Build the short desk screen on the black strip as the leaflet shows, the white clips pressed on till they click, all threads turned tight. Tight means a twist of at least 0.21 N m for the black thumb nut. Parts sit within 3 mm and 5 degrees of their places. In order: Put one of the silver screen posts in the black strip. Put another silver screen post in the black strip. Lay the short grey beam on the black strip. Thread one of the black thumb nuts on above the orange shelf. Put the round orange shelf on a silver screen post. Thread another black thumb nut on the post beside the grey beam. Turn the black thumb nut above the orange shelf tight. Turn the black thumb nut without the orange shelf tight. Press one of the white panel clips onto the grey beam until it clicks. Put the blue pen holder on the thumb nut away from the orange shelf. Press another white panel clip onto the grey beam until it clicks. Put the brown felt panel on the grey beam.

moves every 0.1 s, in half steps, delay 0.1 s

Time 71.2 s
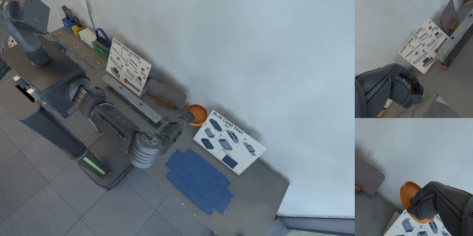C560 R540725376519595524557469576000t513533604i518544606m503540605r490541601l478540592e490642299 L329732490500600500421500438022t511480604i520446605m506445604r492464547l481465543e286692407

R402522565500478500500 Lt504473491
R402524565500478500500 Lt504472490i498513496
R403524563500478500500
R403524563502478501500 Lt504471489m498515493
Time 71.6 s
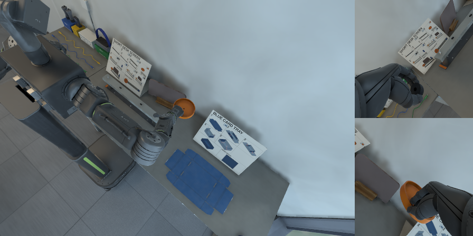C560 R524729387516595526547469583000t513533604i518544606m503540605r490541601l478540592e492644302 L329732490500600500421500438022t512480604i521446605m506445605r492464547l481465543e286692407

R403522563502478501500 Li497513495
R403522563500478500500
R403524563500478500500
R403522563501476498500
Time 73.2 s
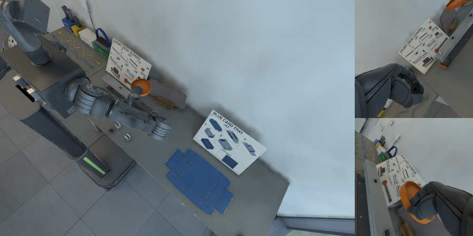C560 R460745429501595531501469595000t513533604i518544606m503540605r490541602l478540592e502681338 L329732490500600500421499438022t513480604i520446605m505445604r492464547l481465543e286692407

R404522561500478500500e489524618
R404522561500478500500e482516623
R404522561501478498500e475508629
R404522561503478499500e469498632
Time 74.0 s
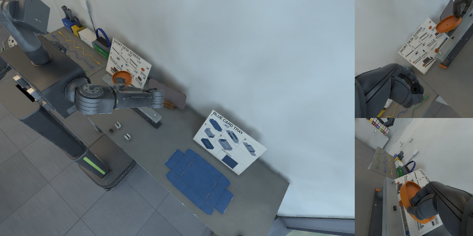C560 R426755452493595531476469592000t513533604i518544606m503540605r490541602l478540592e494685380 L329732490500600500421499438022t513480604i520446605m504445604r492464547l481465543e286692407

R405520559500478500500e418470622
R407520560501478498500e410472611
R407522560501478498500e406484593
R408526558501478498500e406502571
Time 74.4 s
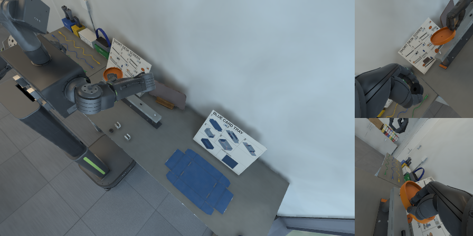C560 R410759463490595529464469588000t513533604i518544606m503540605r490541602l478540592e481681401 L329732490500600500421499438022t512480604i520446605m504445604r492464547l481465543e286692407

R422534548502482501500
R448542532502488501500e442546509
R475538514e466548492
R492524503e486534488
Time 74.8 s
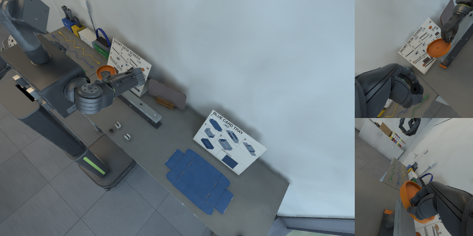C560 R398764470487595528456469584000t513533604i518544606m503540605r490541602l478540592e467683410 L329732490500600500421499438022t512480604i520446605m504445604r492464547l481465543e286692407

hold
R502502496500500500500
hold
hold
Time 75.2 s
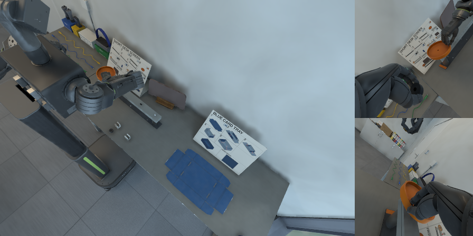C560 R397767471487595529455469584000t513533604i518544606m503540605r490541602l478540592e465688409 L329732490500600500421500438022t512480604i520446605m504445604r492464547l481465543e286692407

R504506496
R510514494500500500500e502516487
R510520494e499524484
R507520495e497526483
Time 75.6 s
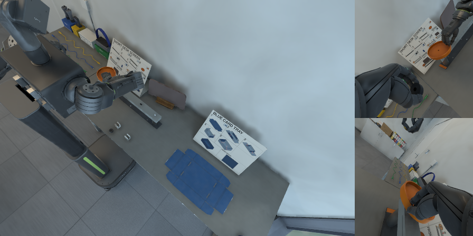C560 R398769471487595528455469584000t513533604i518544606m503540605r490541602l478540592e465688408 L329732490500600500421500438022t512480604i520446605m504445604r492464547l481465543e286692407

R504518497e495526484
R502516496e495524484
R502510496e496518489
Rt497528484i497476486e499510493
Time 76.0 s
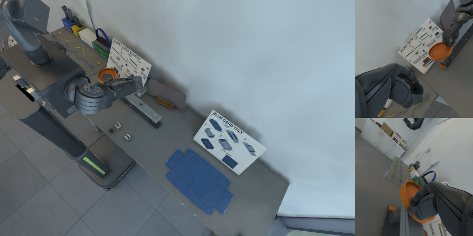C560 R398772471487595528455469584000t513533604i518544606m503541605r490541602l478540592e465693405 L329732490500600500421500438022t512480604i520446605m504445604r492464547l481465543e286692407

hold
R499498497500500500500
hold
hold
hold
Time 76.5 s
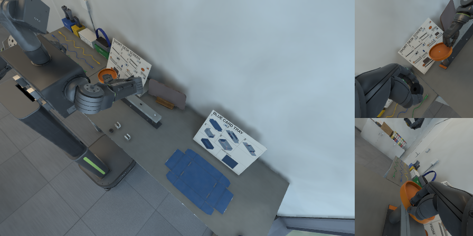C560 R398773471487595528455470584000t513533604i518543606m503540605r490541602l478540592e464694405 L329732490500600500421499438022t512480604i520446605m504445604r492464547l481465543e286692407

hold
R500498496
R503498495
R504498493
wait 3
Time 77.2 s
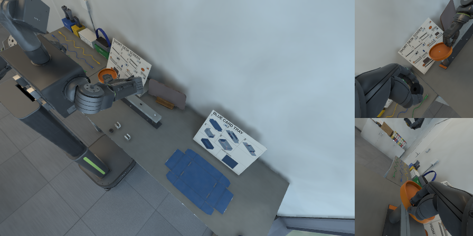C560 R398773471487595528455470584000t513533604i518544606m503541605r490541602l477540592e465694404 L329732490500600500421499438022t512480604i520446605m504445604r492464547l481465543e286692407

R501504494e496508494
R501510494e495516488
R501514494t499528485e495522484
R501514494e492524485
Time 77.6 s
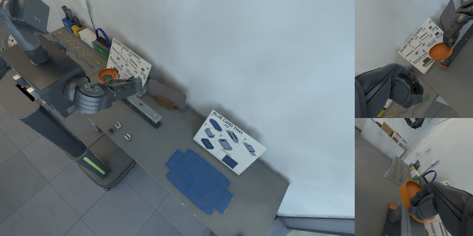C560 R399774471487595528455470584000t513533604i518544606m503541605r490541602l477540592e464695404 L329732490500600500421499438022t512480604i520446605m504445604r492464547l481465543e286692407

R501516494e490520488
R501514494e491516491
Re493510496
hold
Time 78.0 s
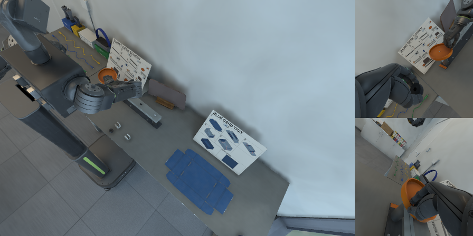C560 R399776471487595528455469584000t513533604i518544606m503541605r490541602l478539592e463698401 L329732490500600500421499438022t512480604i520446605m504445604r492464547l481465543e286692407

R501502494
hold
hold
Ri497475486l500499499
R501504494
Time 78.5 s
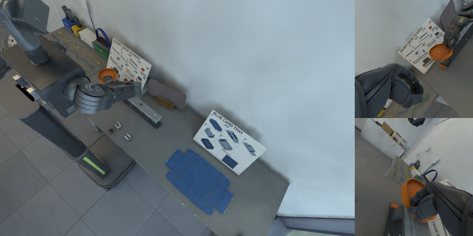C560 R399777471487595528455469584000t513533604i518544606m503541605r490541602l478539592e463698401 L329732490500600500421500438022t512480604i520446605m504445604r492464547l481465543e286692407

R501510494
R501516494
R501520494
R501522494
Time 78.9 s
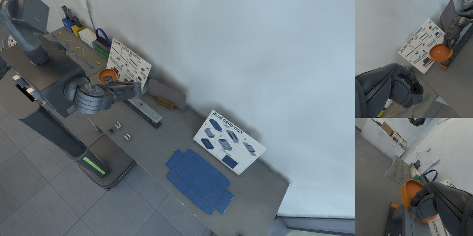C560 R398777471487595528455469584000t513533604i518543606m503540605r490541602l478540591e463699401 L329732490500600500421500438022t512480604i520446605m504445604r492464547l481465543e286692407

Rt505531482i498480490m501492495r500497498l499499500
hold
hold
R503510495
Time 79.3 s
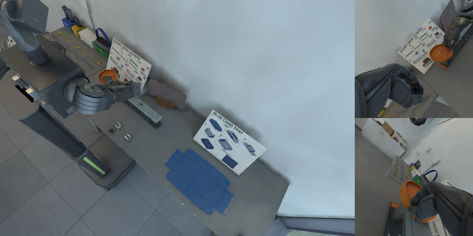C560 R398778471488595529454469583000t513534603i518544606m502541604r490541601l478541592e462699401 L329732489500600500421500438022t512480604i520446605m504445604r492464547l481465543e286692407

R503502495
R502500496
hold
hold
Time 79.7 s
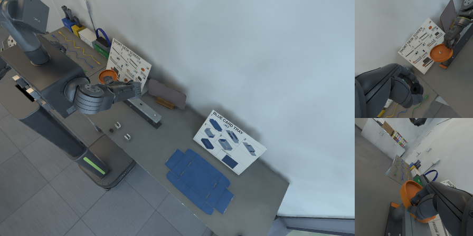C560 R398777470488595528454469583000t514534603i518544606m502541604r489541601l478541592e463699401 L329732490500600500421500438022t512480604i520446605m504445604r492464547l481465543e286692407

hold
Rt501516493i499489496m501496498r500498499l500499500
Rt500499500i500499500m500499500r500499500l501500500
Ri500501500m500501500r500501500l500501500
Rt500499500m500502500r500502500l501501499
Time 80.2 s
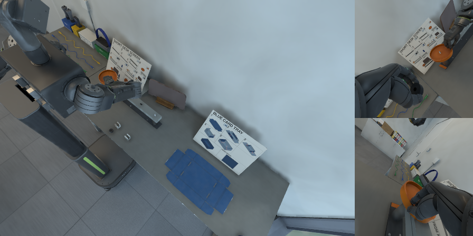C560 R398777470487595528455470584000t514534603i517545606m502541605r489541602l478541592e463698401 L329732490500600500421500438022t512480604i520446605m504445604r492464547l481465543e286692407

Rt500499499i500502499m500502499r500503500l501501499
R500500496t500498499i500503499m500503499r500503500l501501499 Li498513496m501513495
R501486494t500491500i500513499m500511500r500511500l499514500
R501468494t500487501i500519497m500515501r500511500l498519501
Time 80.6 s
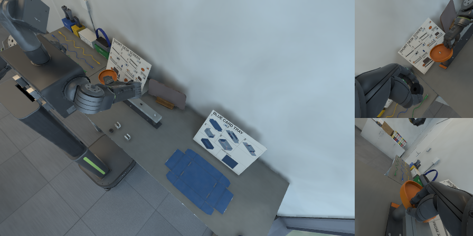C560 R399777470487595528455469584002t513531603i517547607m502544604r489544602l479542591e463699401 L329732490500600500421500438022t512480604i520446605m505445605r492464547l481465543e286692407

R503438495t499491501i500512498m501512501r501510500l499514501e529444531
R502420492i500503500r500508500l499508500e527404557
R503418490i500497501e513382572
R505432491m501501500e500382567
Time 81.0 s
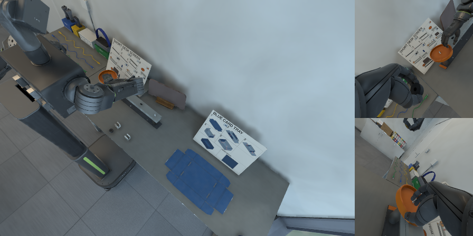C560 R399769470487595528455469584027t513520604i517562605m502558605r489557602l477559592e467691405 L329732490500600500421500438022t511480604i520446605m506445605r492464547l481465543e286692407

R504458493498500499500e490420546
hold
hold
hold
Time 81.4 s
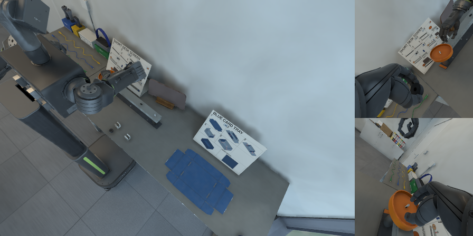C560 R399761469487595528455470584027t512520604i517559605m503559605r489559602l477561592e467676414 L329732490500600500421500438022t511480604i520446605m506445605r492464547l481465543e286692407

R502498496 Lt504475492m499513495
hold
Rt500499500i500501500
Rt500493502i501509502m500505501r501495498l501499500
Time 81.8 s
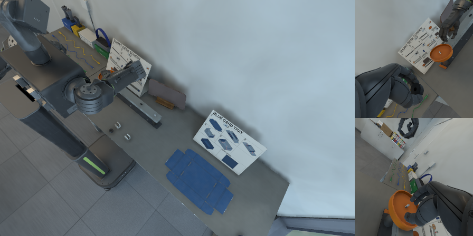C560 R399760469487595527455470584027t512520604i517559605m503559605r489560602l477561592e467675414 L329732490500600500421499438022t512480604i520446606m506445605r492464547l481465543e286692407

Rt500482502i502519502m501515502r501485489l503488496
Rt500475500i502524499m502524501r502476472l506474483
Rt500478497i502520497m502524499r502480462l505474468
Rm501516498r501491468l504487467
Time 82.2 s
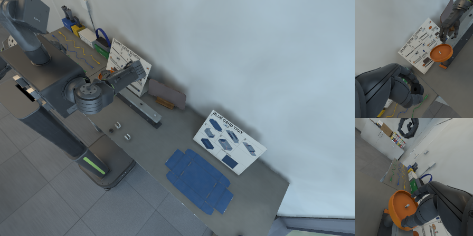C560 R399760469487595527455470584060t512503606i519578607m504574607r490542588l479546586e467675414 L329732490500600500421500438022t512480604i520446606m506445605r492464547l481465543e286692407

Rl501498477
Rl500500492
Rr500500498 Lt504474491
Rl500500498
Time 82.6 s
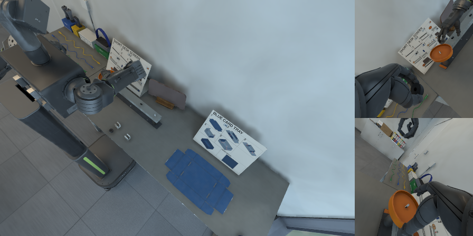C560 R399760469487595527455470584080t512490603i520589604m505590605r491533557l482533552e467675414 L329732490500600500421500438022t512480604i520446606m506445605r492464547l481465543e286692407

hold
hold
hold
hold
hold
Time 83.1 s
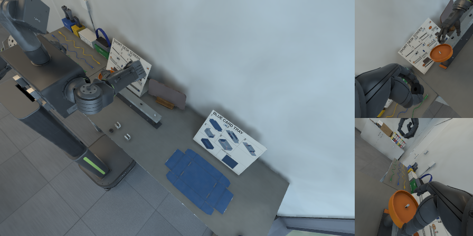C560 R399760469487595527455470584080t512490603i520589604m505590605r491533556l482533551e467675414 L329732490500600500421500438022t513480604i520446606m506445605r492464547l481465543e286692407

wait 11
Lt504474491m498513494
hold
hold
hold
hold
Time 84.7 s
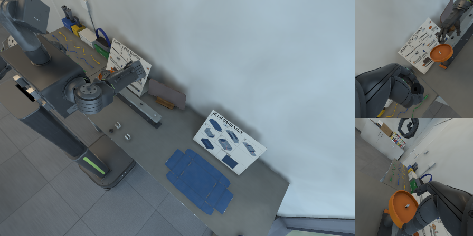C560 R399760469487595527455470584080t512490603i520589604m505590605r491533556l482533551e467675414 L329732490500600500421500438022t514480604i520446606m505446605r492464547l481465543e286692407

hold
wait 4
Lt501474491
hold
Rt500502501i500498501m500499500
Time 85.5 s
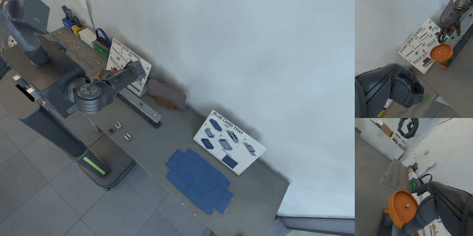C560 R399760469487595527455470584080t512490603i520589604m505590605r491533556l482533551e467675414 L329732490500600500421500438022t514480604i520446606m505446605r492464547l481465543e286692407

R508504488501496498500t500511501i500492501m500494500
R521510472502488496500t500515501i500486501m500488500e531518475
R541522449503476495500i500490500m500488500
R561532428505466494500t500504500i500495498m500494500
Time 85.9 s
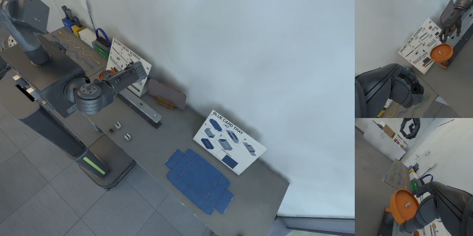C560 R400761468488595527453470583070t512499605i520580607m505583605r491533556l482533551e468676413 L329732490500600500421500438022t513480604i520446606m505446605r492464547l481465543e286692407

R576540413506460492500t500502500i500501499m500495500
R580544404507456490500t500503500i500501500m500499500
R578544400505454489500t501510500i500497501m500496500r500500499l500500499 Lt501474491
R571544399504452488500t501500500i500497500m500498500r500501500
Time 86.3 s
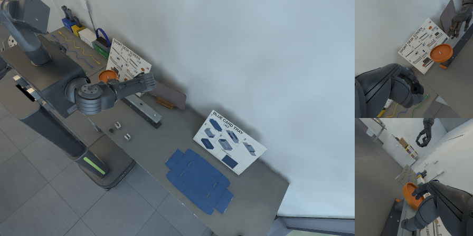C560 R411767455486595528435470570058t512505604i520576605m505575605r491533556l482533551e481681401 L329732490500600500421500438022t513480604i520446606m505446605r492464547l481465543e286692407

R563544398502452487500t500497500
R557546397500454487500
R549546395498454486500
R541544393497454485500
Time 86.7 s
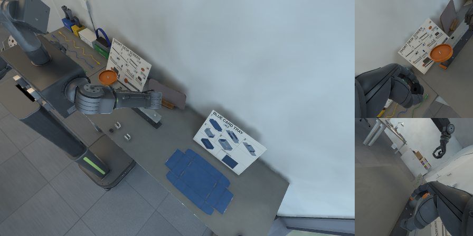C560 R423775436485596525415475546055t513505604i520573605m505574605r491534556l482533550e491690380 L329732490500600500421500438022t513480604i520446606m505446605r492464547l481465543e286692407

R526540392494454486500
R513538395491454487500e506502470
R503538396489456486500
R498538394488456485500
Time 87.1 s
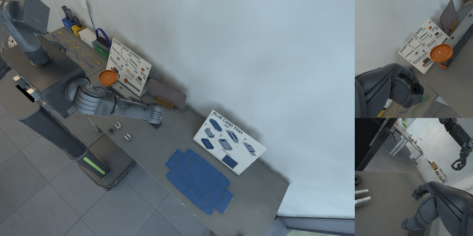C560 R428782420487597519405483525056t513505604i520573605m505574605r491534556l482533550e492696364 L329732490500600500421500438022t513480604i520446606m505446605r492464547l481465543e286692407

R487538388486460484500
R474538384483468485500
R452534391483484485500e486518497
R433528403484504487500e473540469
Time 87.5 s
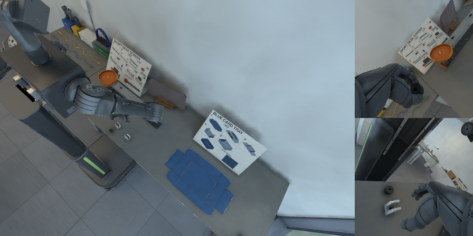C560 R425789399494599508400494502056t513505604i520573605m505574605r491534556l482533550e493695365 L329732490500600500421499438022t513480604i520446606m505446605r492464547l481465543e286692407

R429520428487518491500 Lt501475492
R440512454490524493500
R461504476496518496500
hold
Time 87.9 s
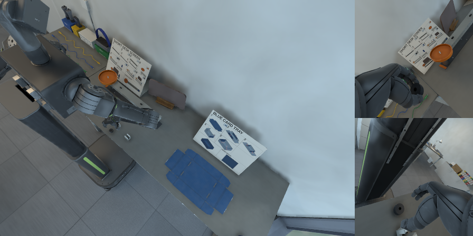C560 R415793387500600500401500510056t513505604i520573605m505574605r491534556l482533550e488702359 L329732490500600500421500438022t512480604i520446605m505446605r492464547l481465543e286692407

R493500496500504500500
hold
R501500498
hold
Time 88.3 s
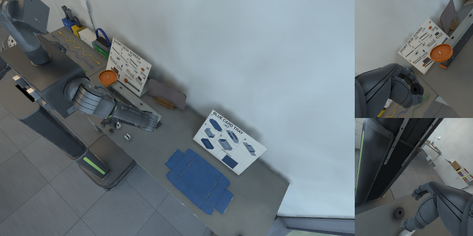C560 R413793387500600500401500513056t513505604i520573605m505574605r491534556l482533550e487704356 L329732490500600500421500438022t512480604i520447605m505446605r492464547l481465543e286692407

R501504498t500503500i500497500m500497500
R501520498t500505500i500495500m500495500
R498540499t500505500i500495500m500495500
R499556497t500505500i500495500m500495500
R498564499t500504500i500495500m500495500
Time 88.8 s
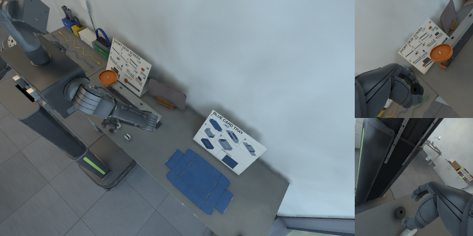C560 R413795387500600500401500513049t513508604i520569605m505570605r491534556l482533550e486705357 L329732490500600500421500438022t512480604i520447605m505446605r492464547l481465543e286692407

R501560498t500504500i500495500m500495500
R501550498t500504500i500495500m500495500
R503532499t500504500i500495500m500495500
Rt500504500i500495500m500495500
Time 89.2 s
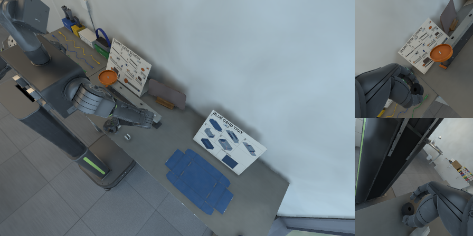C560 R413806386500600500401500513037t513514605i520563605m505563605r491534556l482533550e481708362 L329732490500600500421500438022t512480604i520447605m505446605r492464547l481465543e286692407

Rt500504500i500495500m500495500
Rt500504500i500495500m500495500
Rt500504500i500495500m500495500
Rt499500500i500494500m500499500 Lt503474492
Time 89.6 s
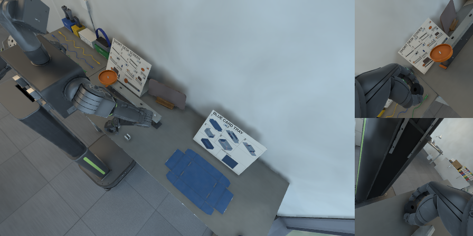C560 R413808387500600500401500513026t513518605i520557605m505557605r491534556l482533550e480709363 L329732490500600500421500438022t512480604i520447605m505446605r492464547l481465543e286692407

Rt500504499i500498499m500499499
Rt501511498i499497499m500496499r500500498l500500499
Rt502516496i499496498m500494498l501500498
Rt501511498m500495499r500500498
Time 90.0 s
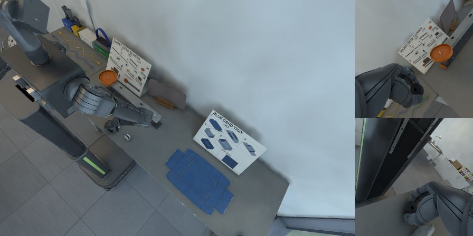C560 R413808387500600500401500513024t512518604i520555605m505556605r491534555l482533549e480709363 L329732490500600500421500438022t512480605i520447605m505446605r492464547l481465543e286692407

Rt501511498i499493499m500494498r500500498l501500498
Rr500500498l501500498
Ri499493498r500500498
Rt501512498m500494498r500500498l500500498
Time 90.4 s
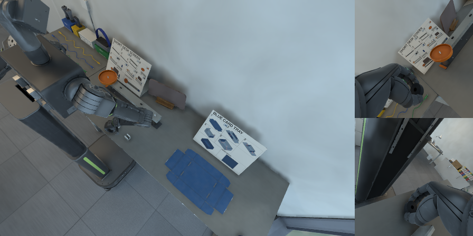C560 R413808387500600500401500513023t513519604i520555606m505556605r492534552l483533547e480709363 L329732490500600500421500438022t512480605i520447605m505446605r492464547l481465543e286692407

R500502500t501513497r500500498l500500498
Rr500500498
Rt502514497r500500498l500501498
R501500498m500494497r500501498
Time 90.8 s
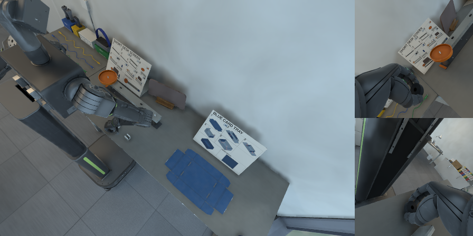C560 R413808387500600500401500513023t513519605i520554605m505555605r492534550l482533545e480709363 L329732490500600500421500438022t512480605i520447605m505446605r492464547l481465543e286692407

Rm500493497
Rr500501499l500501499
Rt501515496i499493498r500501499
R501488498 L510502498500496500500
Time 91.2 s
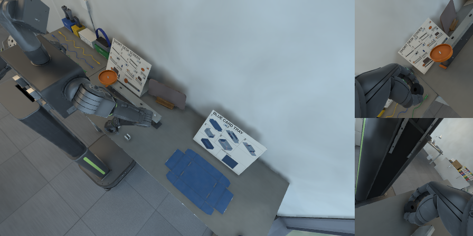C560 R413808387500600500401500513023t513519605i520554605m505555605r492535548l482535543e480709363 L329732490500600500421500438022t512480605i520447605m505446605r492464547l481465543e286692407

R501468498 L521510497500488500500
R504446500t501516496i498492498r499501499 L542520497500476500500
R513430502500502500500 L558530496500466500500
R534424508500506500500 L572538496500458500500
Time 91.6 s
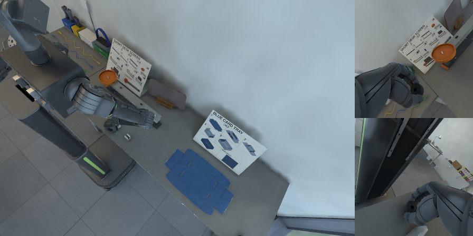C560 R413802387500600500401500513023t513520604i520554605m505555605r491536547l482535543e482708361 L333735490500600499427499432022t512480605i520447605m505446605r492464547l481465543e287694407

R562424516500512500500 L580540498500454500500t504472490i497514495
R588430522500514500500 L582542497500452500500t504469488i497515494m500514494
R604434526500516500500 L584540498503452499500t505466485i498517493m500516492
R609438528499518502500 L583542500503452499500t504465484
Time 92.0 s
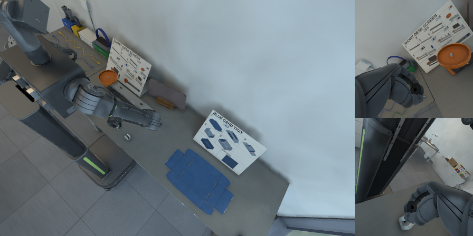C560 R424790390501600500402501519023t513520604i520554606m505555605r491536547l482535543e491699355 L346742489500600499447499415022t512480604i519446605m505446605r492464547l481465543e296704406

R611440529499520502500 L583542500503452499500t504465485i498518493
R611440529500520500500 L581542499500452500500e610566491
R613440530500520500500 L582542497500452500500e594550501
R611438529500518500500 L581542499500452500500e576538514
